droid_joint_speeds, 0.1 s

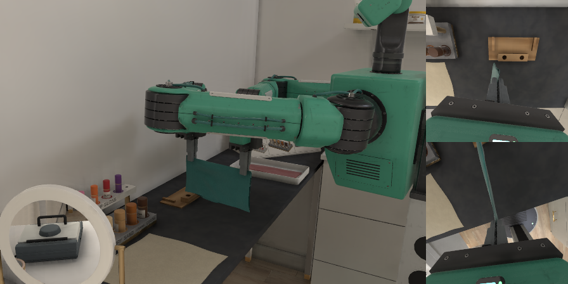R joints 88 -3 -88 104 -92 92 -70, 382 154 176, 1 0 -100, -5 -100 0, 3. L joints 94 36 -95 101 93 -87 61, 586 146 175, 0 -1 -100, -6 -100 1, 3. Torso joints 602. Base. Camera -175 1152 567, 54 -80 -26, -82 -57 3

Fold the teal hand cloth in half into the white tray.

[0.00, 0.00, 0.00, 0.00, 0.00, 0.00, 0.00, 0.96, 0.00, 0.00, 0.00, 0.00, 0.00, 0.00, 0.00, 0.96, 0.000, 0.000, 0.000, -0.53]
